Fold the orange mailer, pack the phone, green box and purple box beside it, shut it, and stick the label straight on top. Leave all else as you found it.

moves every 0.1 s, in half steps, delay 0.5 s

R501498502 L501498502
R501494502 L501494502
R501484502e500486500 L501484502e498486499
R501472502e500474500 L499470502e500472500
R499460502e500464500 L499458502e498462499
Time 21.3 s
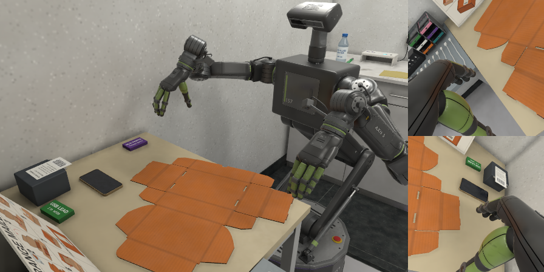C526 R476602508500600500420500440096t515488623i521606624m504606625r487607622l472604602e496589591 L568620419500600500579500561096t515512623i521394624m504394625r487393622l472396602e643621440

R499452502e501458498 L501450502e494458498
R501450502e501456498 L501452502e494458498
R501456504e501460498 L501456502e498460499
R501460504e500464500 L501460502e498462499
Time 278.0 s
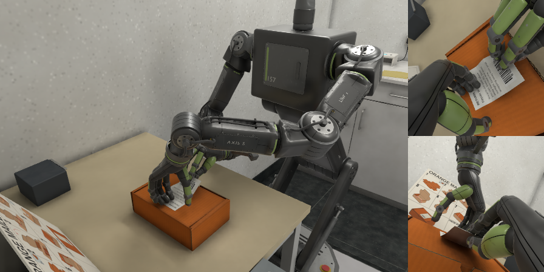C526 R490625435446550433460414468000t515541624i522551626m504553624r488546621l473549610e507630550 L484629415519597485576476440051t515487624i521422625m505420625r487419621l472417609e565583413

R499492498t500497500i500506501m500503500r500504500l500504500
R499492498t500496500i500507501m500506500r500506500l499505500 Li501495500
R498494499t500489500i501517500m500510501r500513500l499519501 Li501494500
R499494502t500487500i500515499l500515500 Lm500499501
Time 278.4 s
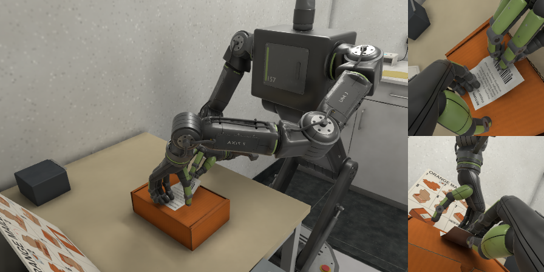C526 R490625435446550433460414468000t515540624i521551626m504553624r488546621l473549610e507630550 L484629415519597485576476440052t515487624i521421625m504420625r487419621l472417609e565583413

R507494510t500488500i500510499r500509500
R519496522i499503499r500507501 Li501493500
R526492534t500497499m500501500
R530486542t501500499l500501500
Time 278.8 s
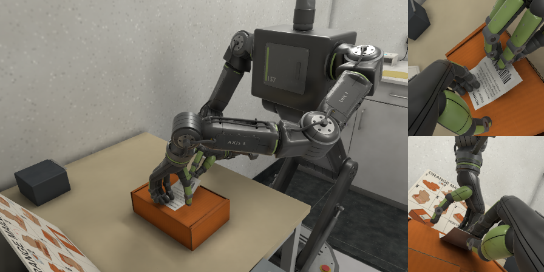C526 R490624435446550433460414468003t515537624i521553626m504557624r488551621l472553609e507630549 L484629415519597485576476440052t515487624i521421625m504420625r487419621l472417609e565583413

R529478545t500502499
R530474550t500504499 Li498496500
R526472555t500504500
R521470552t500504500 Li498498500
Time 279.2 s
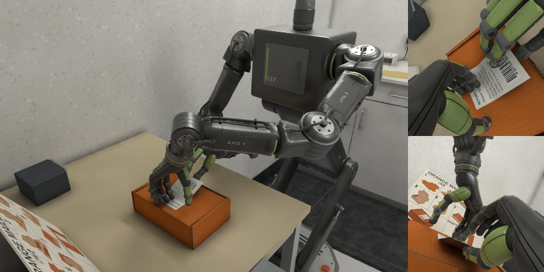C526 R491624437445550433460414468027t515523625i521565625m504564625r488563621l473567609e508630552 L484629415519597485576476440052t515487624i522420625m504421625r487419621l472417609e565583413

R512480530 Li499499501
hold
Rt500502501 Li499499501m500498500
hold
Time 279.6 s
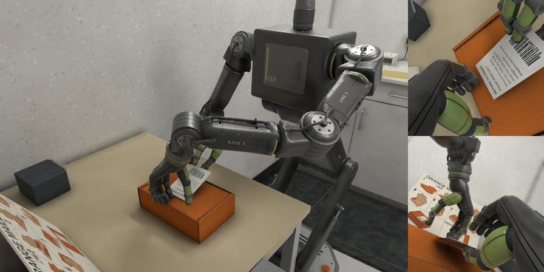C526 R497619447446550433460414468025t515524623i521565625m504565625r488565622l473567609e509631561 L484629415519597485576476440054t515487624i522418625m504419626r487419621l472417609e565583413

Rt499501501 Li499499500
hold
Li499500500
R502500499 Lm501500500
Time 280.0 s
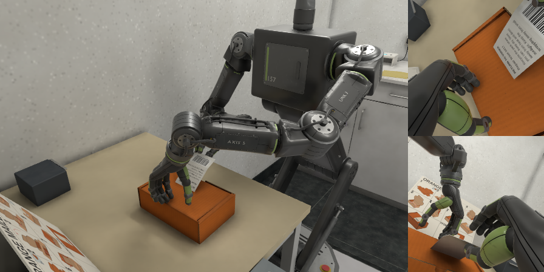C526 R500616453446550433460414468022t515528624i521565625m504565625r488565622l473567609e509630564 L484628415519597485576476440053t515487624i521418626m504420626r487419621l472417609e565583413

hold
hold
Li498500500
Rt500499499 Li498501500
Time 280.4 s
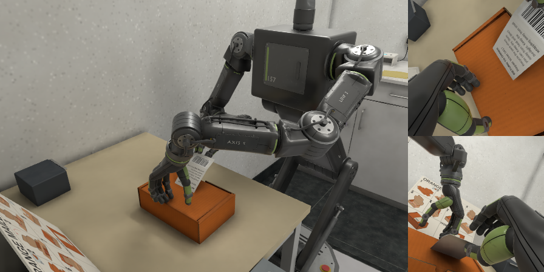C526 R500616453446550433460414468021t515529625i521565625m504565625r488565622l473567609e509630563 L484628415519597485576476440054t515487624i521418625m504419625r487419621l472417609e565583413

Rt500501499i500496500m500496500r500495500l500495500 Lm500501500
Rt500501500
Rt500499500i500496500m500496500r500495500l500494500
Ri500496500m500495500r500495500l500494500 Lm499500500
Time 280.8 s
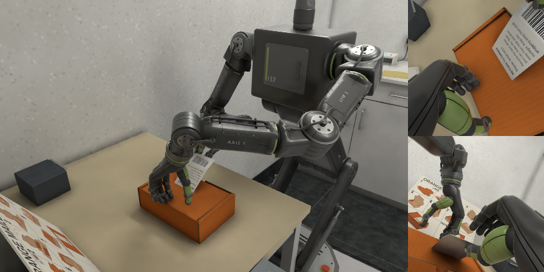C526 R500616452446550433460414468021t515529625i521565625m504565625r488565622l473567609e509630563 L484629415519597485576476440053t515487624i521419625m504419625r487419621l472417609e565583413

Ri500496500r500495500l500494500 Li500501500m499500500
Ri500496500m500495500r500495500l500494500
Ri500495500m500495500r500495500l500494500 Li500501501
Ri500495500m500495500r500495500
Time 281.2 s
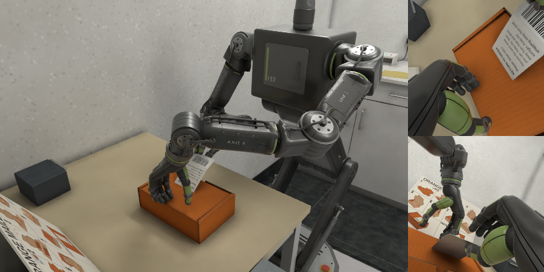C526 R500616453446550433460414468017t515529624i521561625m504560625r488560622l473562609e509630563 L484629416519597485576476440053t515487624i520419625m504420625r487419621l472417609e565583413

Ri500495500m500495500 Li500502501
Rt501503500i500499500m500500499r500497500l500498500
Rt501507499i500499499m500500499
Rt501512498i500497498m500500499
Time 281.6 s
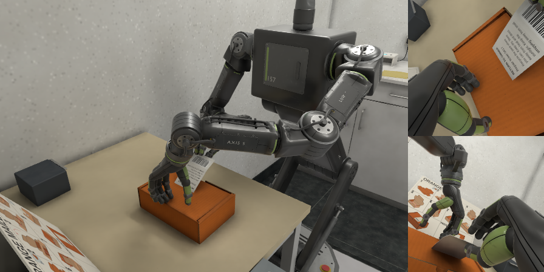C526 R500616453446550433460414468013t515528624i521556625m504555625r488554622l473555610e509630563 L484629416519597485576476440053t515487624i521419625m504420625r487419621l472417609e565583413

Rt501512497i500496498
Rm500498499
Rt500506498i500495499m500496499r500497500l500498500 Li500501499
hold
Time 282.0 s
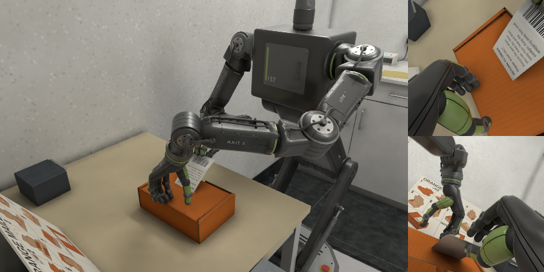C526 R500616453446550433460414468007t515530624i521553625m504552624r488550622l473552610e509630563 L484628416518597485576476440052t515487624i521420626m504420625r487419621l472417609e565583413

hold
Rt500507498i499494498 Li499502500
Lm501500500
hold
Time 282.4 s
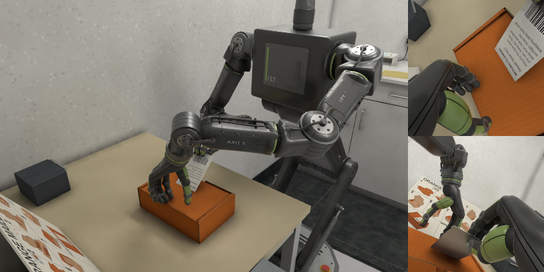C526 R500616453446550433460414468000t516538622i521550624m504551624r488549622l473551610e509630563 L484629416518597485576476440053t515487624i521420626m504420625r487419621l472417609e565583413

Rt501508498m500497500
Li500502501m500500501
hold
Rt501509497i500494498m501496498 Lm500499501
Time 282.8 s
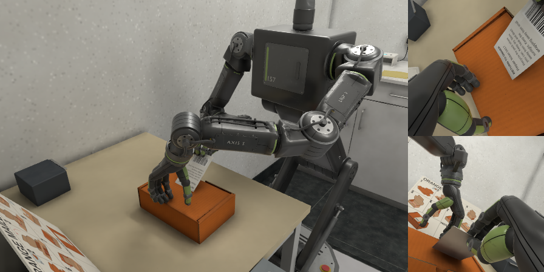C526 R500616453446550433460414468000t516538623i521549625m504550624r488547622l473549610e509630563 L484629416519597485576476440053t515487624i521419625m504420625r487419621l472417609e565583413

Ri500493498
R499488496 L507504496
R496470491t500510497 L507496496m499499500
R494462484 L505486495
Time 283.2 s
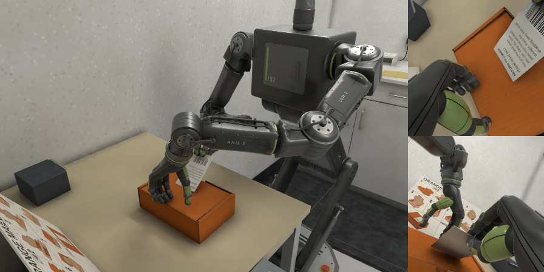C526 R500616453446550433460414468000t516538623i521549625m504549625r488547622l473549610e509630563 L484629416519597485576476440052t515487624i521420625m504420625r487419621l472417609e565583413

R491466479 L505476497i500499500
R488474476 L521472493e515488483
R485482471 L552472479e545496465
R482488466 L572474466e564502458
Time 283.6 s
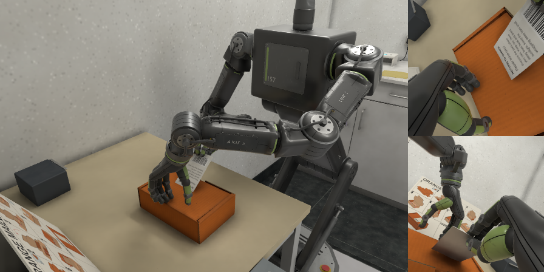C526 R499613451446550433460414468000t516537623i521548625m505549625r488547622l473549610e509630562 L484628415519597485576475440052t515487624i521421626m504419626r487419621l472417609e565583413

R482492462 L579474462e568500459
R482496460500498500500 L577474463501498498500
R480496461 L576474465
R483496472t502510497i499493497 L559480475
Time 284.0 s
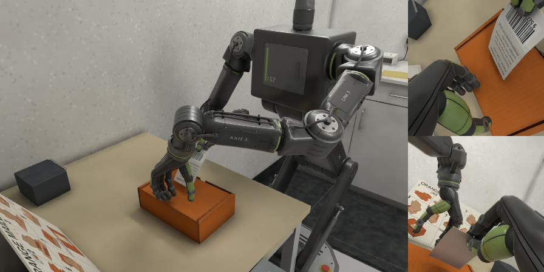C526 R496608446446550433460414468000t515538623i522549625m505549625r488547622l473549610e507630555 L490623412520597484576474441053t515487624i521420626m504419626r487419621l472417609e570581409

L528490489
L504496499
hold
L499498504500500500500
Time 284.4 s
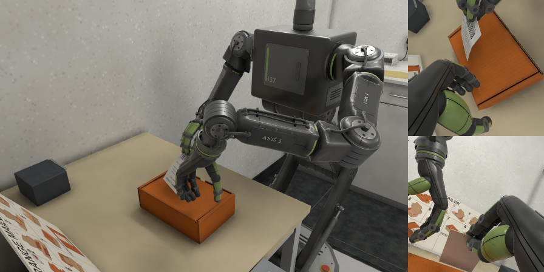C526 R490607436446550432461414468000t515538623i522549625m505549625r488547622l473549610e504629547 L508617403520597484577474441053t515487624i521420626m504419626r487419621l472417609e585581400

R499498502
hold
hold
R501498504t503510497i498492497
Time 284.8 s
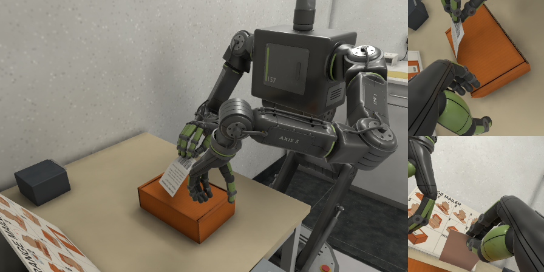C526 R490607435446550432461414468000t515538623i522549625m505549625r488547622l473549610e504628546 L510617402520597484576474441053t515487624i521420626m504419626r487419621l472417609e588581399

hold
hold
hold
R497500503499492498500 L499498504
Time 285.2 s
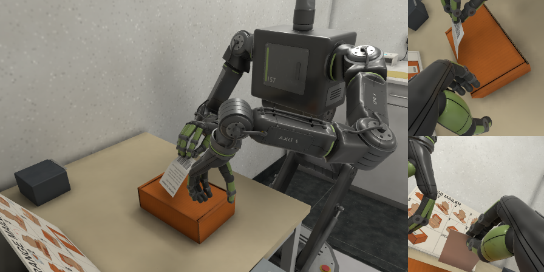C526 R490607435446550432461414468000t515538623i522549625m505549625r488547622l473549610e504628546 L510617402520597484577474441053t515487624i521420626m504419626r487419621l472417609e588581399

R497500503497484497500 L496498507
R495500505495480496500 L493500509
R495500505493480494500 L493500509
R496500505493480494500 L494500507
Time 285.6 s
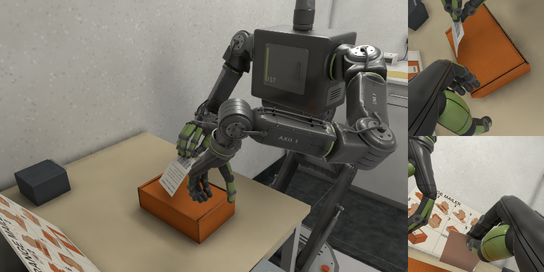C526 R490607435447550432461414467000t515538624i520548625m505549625r488547622l473549610e504628546 L510617402520597484577474441053t515487624i521420626m504419626r487419621l472417609e588581399

R497500503495480495500 L495500505
R495502503495482495500 L496500507
R495504503497484495500 L496500507
R498512501499488498500 L496500507
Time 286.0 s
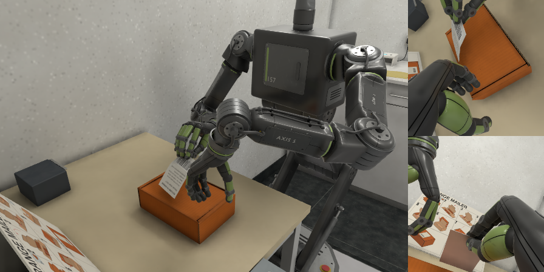C526 R489608435458550424462414465000t515538624i520548625m505549625r488547622l473549610e499626552 L509617403520597484577474441053t515487624i521420626m504419626r487419621l472417609e587581400

R499520502498496499500 L494500507
R503526505 L494500507
R507524506 L496498507
R510524509t504510497i500493497 L496498507
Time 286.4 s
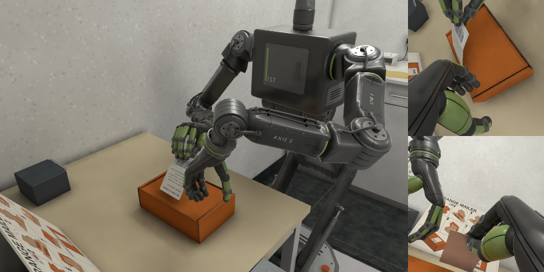C526 R489609436471549418464415462000t515538624i520548625m505549625r488547622l473549610e495623558 L507618404520597484577474441053t515487624i521420626m504419626r487419621l472417609e586582400

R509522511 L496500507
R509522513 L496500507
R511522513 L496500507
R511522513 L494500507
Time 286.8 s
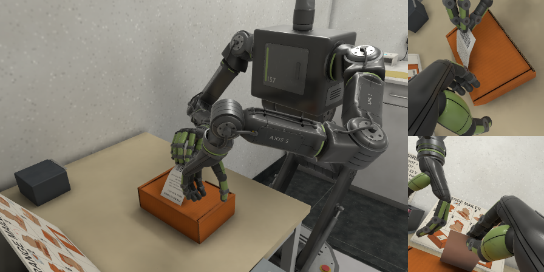C526 R489614436473548417464415462000t515538624i520548625m505549625r488547622l473549610e497624560 L506618405520597484577474441053t515487624i521420626m504419626r487419621l472417609e584582401

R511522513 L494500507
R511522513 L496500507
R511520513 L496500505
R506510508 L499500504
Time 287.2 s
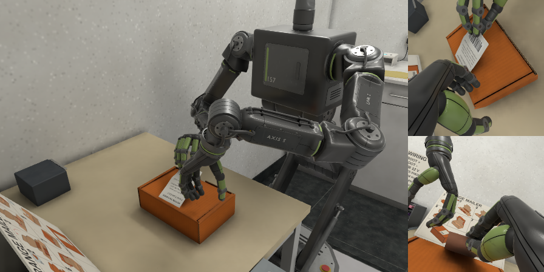C526 R491619438472548417464415462000t516537624i521547624m505549625r488547622l473549610e501626563 L505619407520597484577474441053t515487624i521420626m504419626r487419621l472417609e583582401

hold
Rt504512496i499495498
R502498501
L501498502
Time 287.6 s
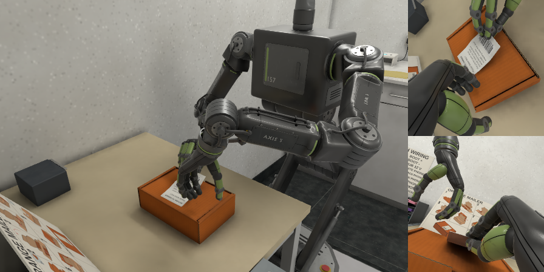C526 R493624441473548417464415462000t516537624i521547624m505549625r488547622l473549610e504628566 L503619408520597484577474441053t515487624i521420626m504419626r487419621l472417609e582582402

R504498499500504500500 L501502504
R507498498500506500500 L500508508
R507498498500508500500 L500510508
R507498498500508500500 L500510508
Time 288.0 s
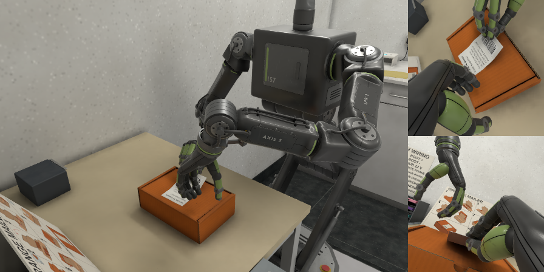C526 R493625441472548417464415462000t516537624i520547624m505549625r488547622l473549610e504628566 L503619408520597484577474441053t515487624i521420626m504419626r487419621l472417609e582582402

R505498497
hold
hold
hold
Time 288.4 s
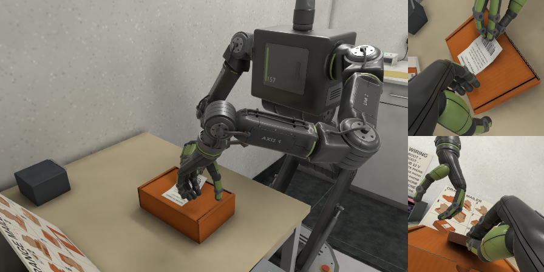C526 R494625441469548418462415464000t516537624i520547624m505549625r488547622l473549610e506629565 L503621409520597484577474441053t515487624i521420626m504419626r487419621l472417609e582583402

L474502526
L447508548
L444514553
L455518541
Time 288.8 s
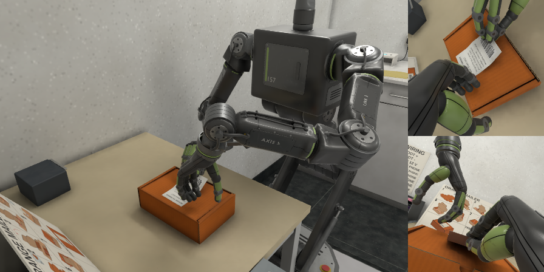C526 R495625440468548419462415464000t516537624i520547625m505549625r488547622l473549610e507630564 L503622409520597484577474441053t515487624i521420626m504419626r487419621l472417609e582584402

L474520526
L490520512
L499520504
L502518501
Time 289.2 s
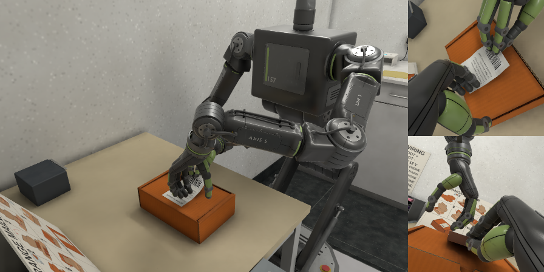C526 R495625440468548419462415464000t516537624i520547625m505549625r488547622l473549610e507630563 L494624417521597484576474441053t515487624i521420626m504419626r487419621l472417609e573584407

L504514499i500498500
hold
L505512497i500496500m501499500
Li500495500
